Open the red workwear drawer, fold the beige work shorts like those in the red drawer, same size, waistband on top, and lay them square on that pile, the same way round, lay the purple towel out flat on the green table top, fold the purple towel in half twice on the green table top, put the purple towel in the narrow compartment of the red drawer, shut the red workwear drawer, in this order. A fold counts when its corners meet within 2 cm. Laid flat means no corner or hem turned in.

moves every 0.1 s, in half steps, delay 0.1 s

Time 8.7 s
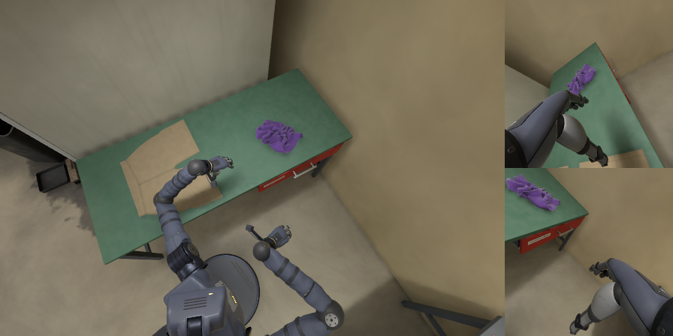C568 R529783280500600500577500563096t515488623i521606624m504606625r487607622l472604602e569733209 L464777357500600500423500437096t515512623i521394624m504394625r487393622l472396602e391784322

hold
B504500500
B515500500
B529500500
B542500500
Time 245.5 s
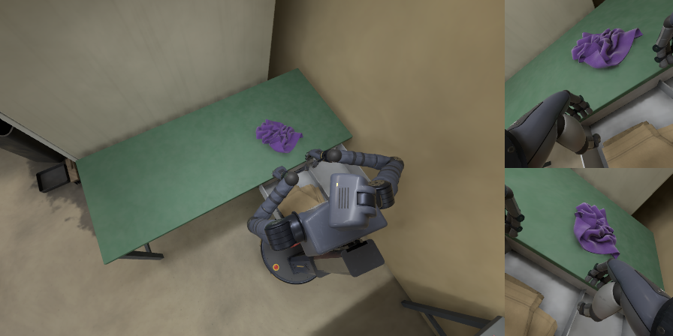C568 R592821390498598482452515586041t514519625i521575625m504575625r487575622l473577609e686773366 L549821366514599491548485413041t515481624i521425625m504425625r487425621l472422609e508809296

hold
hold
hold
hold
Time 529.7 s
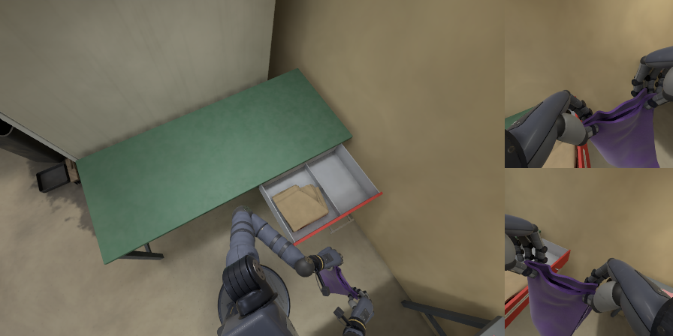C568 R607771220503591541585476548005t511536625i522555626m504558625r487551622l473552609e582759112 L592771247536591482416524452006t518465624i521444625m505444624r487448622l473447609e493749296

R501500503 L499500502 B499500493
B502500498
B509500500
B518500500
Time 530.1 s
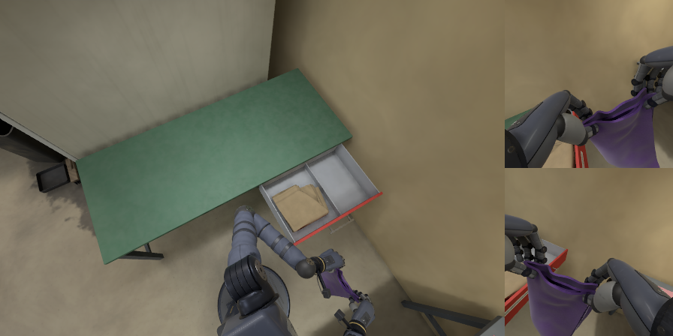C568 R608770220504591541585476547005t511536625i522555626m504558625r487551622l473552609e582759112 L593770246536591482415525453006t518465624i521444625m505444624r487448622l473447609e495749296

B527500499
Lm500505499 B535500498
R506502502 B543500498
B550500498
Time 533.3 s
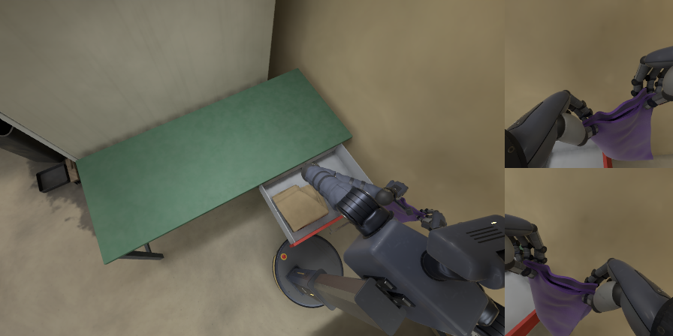C568 R697771309490591540566476572005t512536625i522555626m504558625r487551622l473552609e707759198 L675770329540591494435524428006t517465624i521444625m504444625r487449622l473448609e565748345

L499500502 B511501580
B511501581
B510501581
B510501580
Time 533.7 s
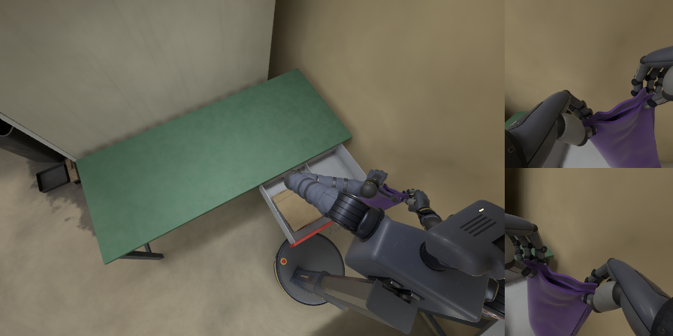C568 R681771331481591536546476586005t513536625i522555626m504557625r487550622l473552609e718759225 L655771345540591504454524415006t516465624i521443625m504443625r487449622l473448609e544748334

B510501578
B510501575
B509501570
B508501564
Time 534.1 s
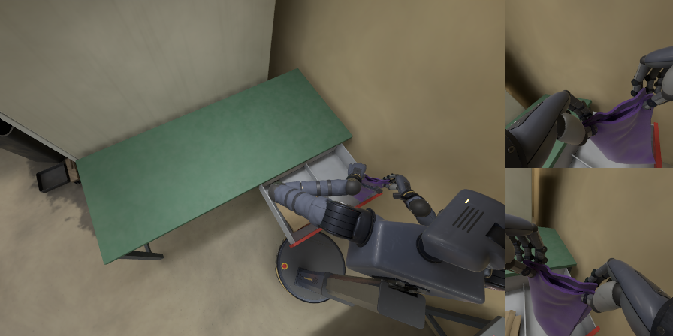C568 R662771347473591531525476594005t514536625i522555626m504557625r487550622l473552609e721759252 L633770355538591513474524407006t516464624i522443625m504443625r487448622l473448609e528748319

Lt502476491 B507501557
B506501549
Lm500507497 B505501541
L503500499 B504501532
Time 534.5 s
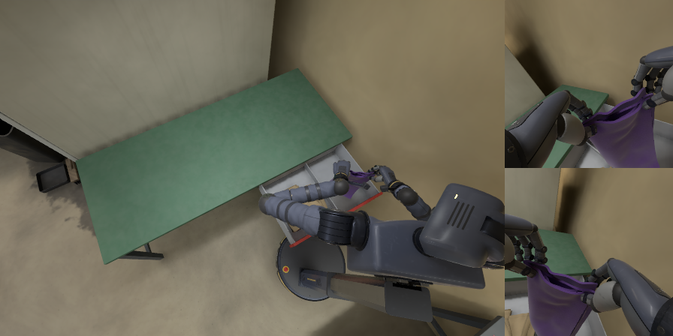C568 R647771354469591526511476596005t514536625i522555626m504557625r487550622l473552609e720759270 L617770358536591519488524404006t515464624i522443626m504443626r487448622l473448609e519748307

R503500499 L503500499 B503501523
R504500498 Lr500502499 B501501513
L503498499
hold
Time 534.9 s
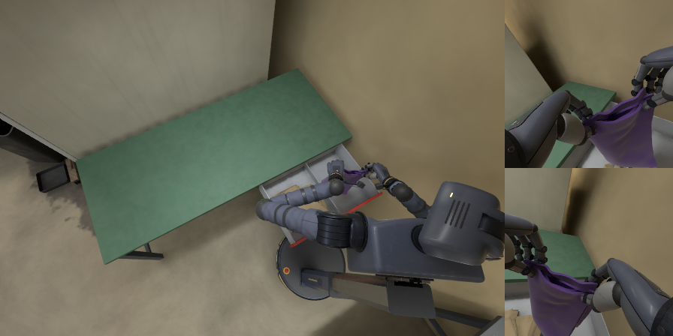C568 R643771356468591525507476597005t514536625i522555626m504557625r487550622l473552609e720759275 L613771359535591520493524403006t515464624i522443626m504443626r487449622l473448609e517748303

hold
R500500500500502500500
hold
R500500500500500500500
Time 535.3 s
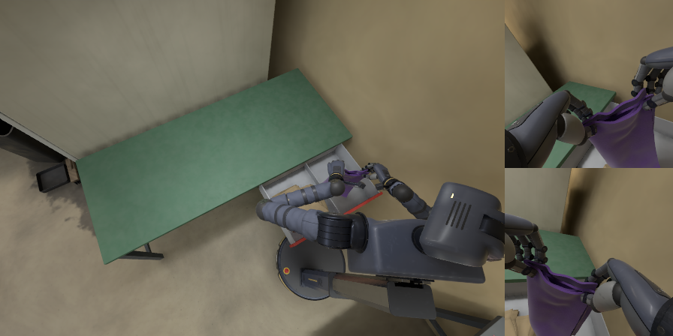C568 R643771356468591525508476597005t514536625i522555626m504557625r487550622l473552609e719759274 L613770359535591520493524403006t515464624i522443626m504443626r487449622l473448609e517748303

hold
hold
B500500500
hold
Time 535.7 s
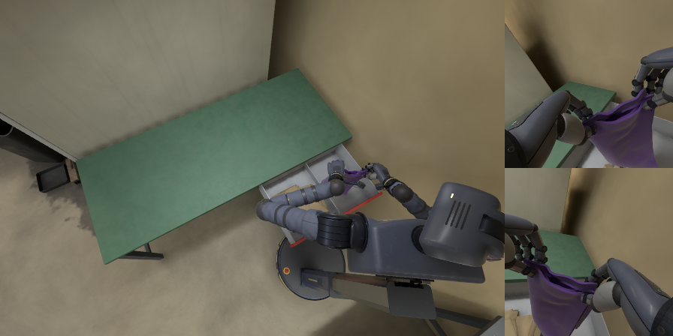C568 R643771356468591525507476597005t514536625i522555626m504557625r487550622l473552609e719759274 L613770358535591520493524403006t515464624i522443626m504443626r487449622l473448609e517748303

hold
hold
hold
hold
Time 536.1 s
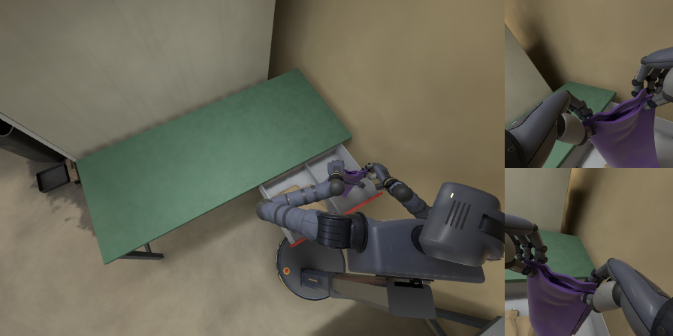C568 R643771356468591525507476597005t514536625i522555626m504557625r487550622l473552609e719759274 L613770359535591520493524403006t515464624i522443626m504443626r487449622l473448609e517748303

hold
hold
hold
hold
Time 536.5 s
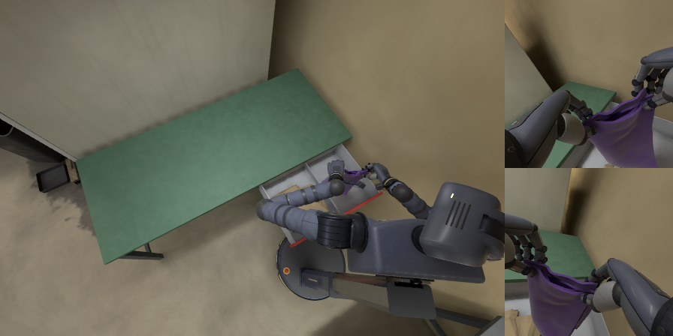C568 R643771356468591525507476597005t514536625i522555626m504557625r487550622l473552609e719759274 L613770359535591520493524403006t515464624i522443626m504443626r487449622l473448609e517748303

hold
hold
hold
hold
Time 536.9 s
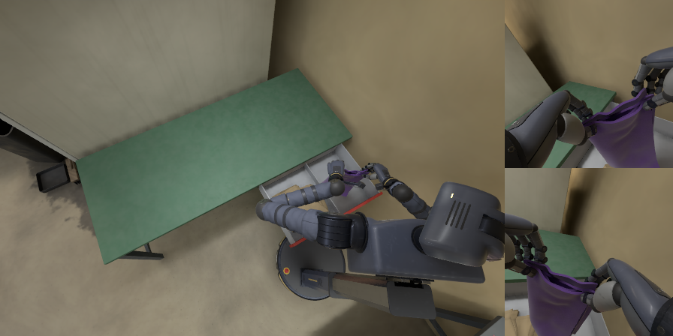C568 R643771356468591525507476597005t514536625i522555626m504557625r487550622l473552609e719759274 L613770359535591520493524403006t515464624i522443626m504443626r487449622l473448609e517748303

hold
hold
hold
hold
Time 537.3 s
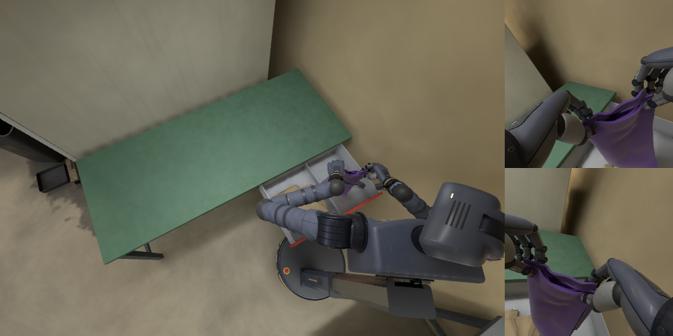C568 R643771356468591525507476597005t514536625i522555626m504557625r487550622l473552609e719759274 L613770359535591520493524403006t515464624i522443626m504443626r487449622l473448609e517748303

hold
hold
hold
hold
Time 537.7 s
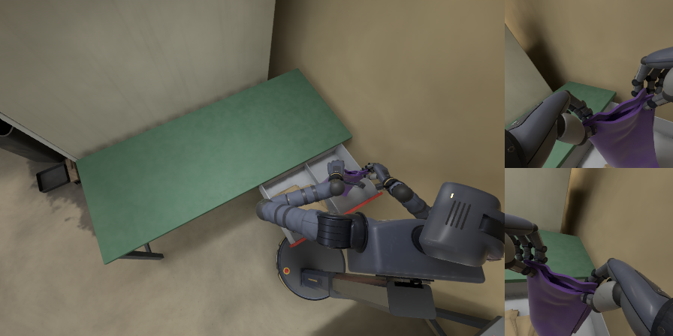C568 R643771356468591525507476597005t514536625i522555626m504557625r487550622l473552609e719759274 L613770359535591520493524403006t515464624i522443626m504443626r487449622l473448609e517748303

R500500504500498500500 L501500503500498500500
R500500512500496500500 L502500508500496500500
R501502524500492500500 L502502516500492500500
R502502537500490500500 L504502524500488500500
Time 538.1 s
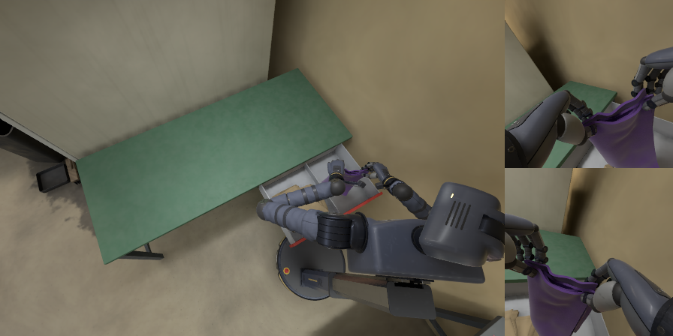C568 R643771358467591524504476597005t514536625i522555626m504557625r487550622l473552609e720758277 L613771360534591521496524403006t515464624i522443626m504443626r487449622l473448609e519749304

R501504553500484500500 L506502535500484500500
R502504563500480500500 L506504542500482500500
R504504567500480500500 L507504545500480500500
R501502568500480500500 L505504544500480500500
